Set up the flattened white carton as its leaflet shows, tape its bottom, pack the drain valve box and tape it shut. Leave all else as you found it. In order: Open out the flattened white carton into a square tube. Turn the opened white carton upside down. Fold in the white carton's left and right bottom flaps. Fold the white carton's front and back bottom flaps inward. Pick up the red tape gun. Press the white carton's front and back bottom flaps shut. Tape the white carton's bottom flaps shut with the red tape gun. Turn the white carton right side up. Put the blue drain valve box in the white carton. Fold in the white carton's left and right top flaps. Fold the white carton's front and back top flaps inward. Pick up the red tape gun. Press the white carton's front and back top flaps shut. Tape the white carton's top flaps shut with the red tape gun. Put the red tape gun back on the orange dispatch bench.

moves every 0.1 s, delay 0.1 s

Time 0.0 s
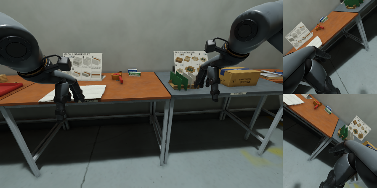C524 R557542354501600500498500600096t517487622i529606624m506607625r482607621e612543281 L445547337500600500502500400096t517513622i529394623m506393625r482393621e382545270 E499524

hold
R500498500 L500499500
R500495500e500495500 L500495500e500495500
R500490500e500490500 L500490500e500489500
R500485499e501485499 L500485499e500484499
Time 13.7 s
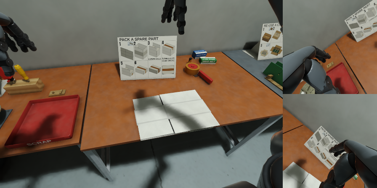C545 R526534367501600500475501597096t517487622i529606623m506607625r482607621e597535309 L422539325500600500525500403096t517513622i529394623m506393625r482393621e376537246 E486545

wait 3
Lt502499500i500499499
Lt527482503i501490496m500494499r500498500
Lt554453493i502481490m500481496r499489496
Lt557425474i504469478m500470490r498476488
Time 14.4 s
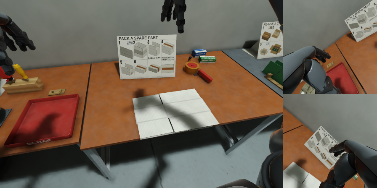C545 R526534367501600500475501597096t517487622i529606623m506607625r482607621e597535309 L421539325500600500525500403096t524509623i529392622m506392624r482392621e376537245 E486546

Lt526411456i503473478m500465481r497474484
Lt492428459m500477485r498476482
Lt479458475i501493492m500488490
Lm500493494r499492492
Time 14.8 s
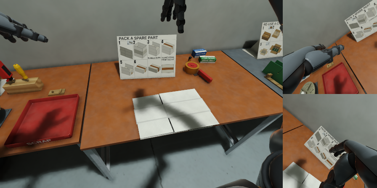C545 R526534367501600500475501597096t517487622i529606623m506607625r482607621e597535309 L421539325500600500525500403042t578415584i533359599m506354608r479364605e376537245 E486546

Lt492494497
Rt502501500i500501499 Lt494496499
Rt527518503i501510496m500506499r500502499 Lm500499498
Rt554547493i502519490m500519496r499511496 Lm500498498
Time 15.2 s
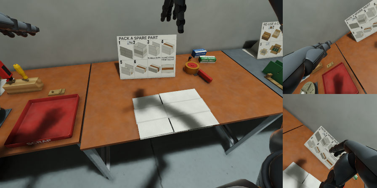C545 R526534367501600500475501597096t517488622i529606623m506607625r482607621e597535309 L421539325500600500525500403029t561398574i533357596m506347602r478356597e376537245 E486546

Rt557575474i504531478m500530490r498524488
Rt526589456i503527478m500535481r497528483 Lm500498498
Rt492572459m500523485 Lm500498497
Rt479542475i501507492m500512490r499512490
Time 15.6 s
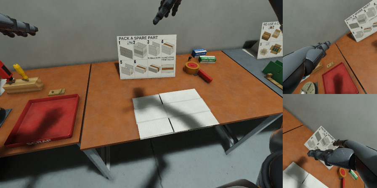C545 R526534367501600500475501597061t583559600i532636604m506638615r480629610e597535309 L421539325500600500525500403028t558397574i533357596m506347601r478356597e376537245 E486546

Rt486515492i500500499m500504496r499507494 Lm500500499
Rt494504499i498487510m500495504r500502498 Lm500501501
Rt500499502i496464515m500473513r502486509
Rt502496503i495451507m500450512r504460514
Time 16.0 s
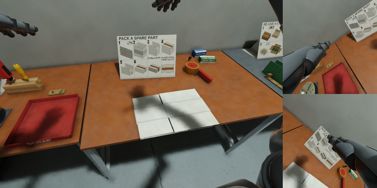C545 R526534367501600500475500597027t564600576i533638600m506648606r478642600e597535309 L421539325500600500525500403029t558397574i533357596m506346600r478356597e376537245 E486546

Rt505495503i496456497m500447500r505451507 Lm500501501
Rt502497502i498476494m500465494r504455495
Rt502498501i499490497
Ri500496498m500495497
